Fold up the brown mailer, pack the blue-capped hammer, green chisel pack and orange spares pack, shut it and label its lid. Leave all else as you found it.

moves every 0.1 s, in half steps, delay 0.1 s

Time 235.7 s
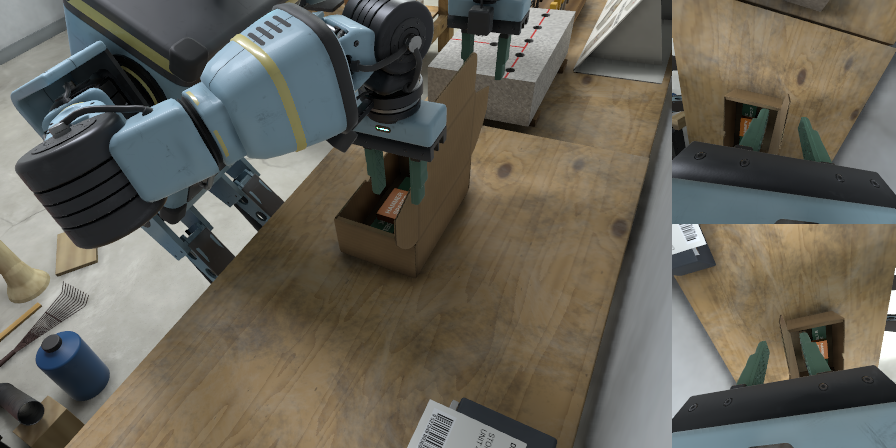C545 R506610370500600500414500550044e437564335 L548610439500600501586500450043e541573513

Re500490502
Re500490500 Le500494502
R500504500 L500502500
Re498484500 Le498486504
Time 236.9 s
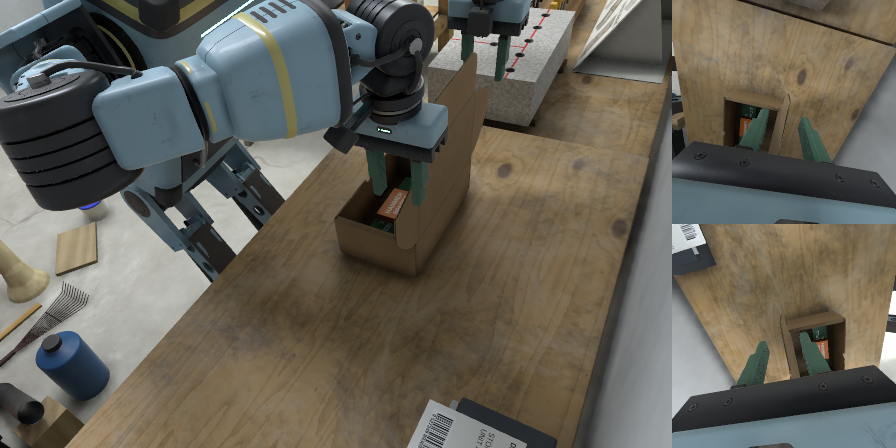C545 R506611370500600500414500550044e436552336 L548611439500600501586500450043e539562515

Re497470512 Le486472499
Re497470514 L498502498e484472499
Re497468516 Le480468498
R500502498e496472520 Le478470496
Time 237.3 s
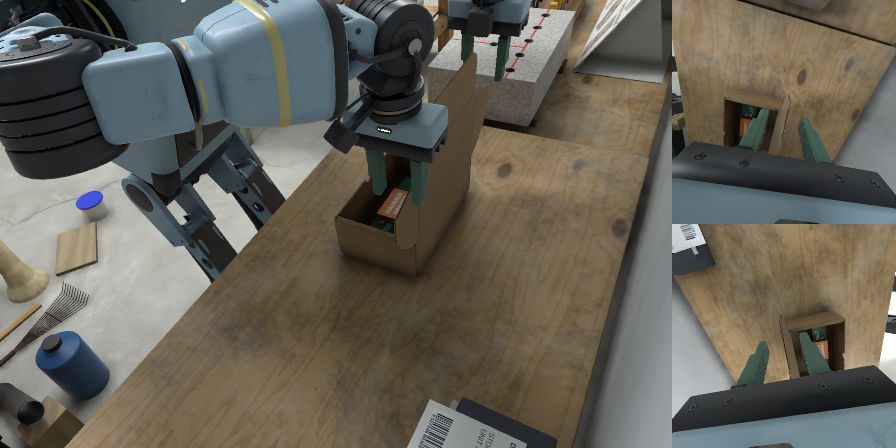C545 R506610370500600500414500550044e435545339 L548611439500600501586500450043e535555514

R500498500e496472522 L500500500e476470496
Re496478520 Le478476496
R500500500e497486516 L500500500e484484497
Re497490512 Le488490499
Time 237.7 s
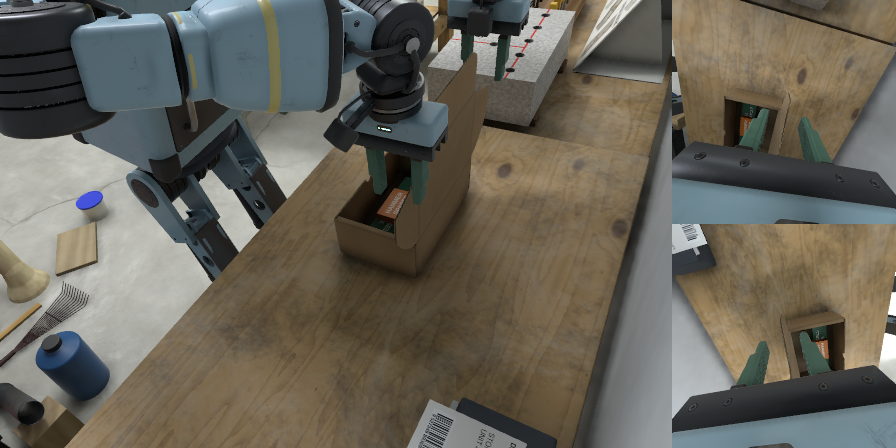C545 R506610370500600500414500550044e435540344 L548611439500600501586500450043e531550513

R500496500 L500494500498500500500
hold
L500498500
hold
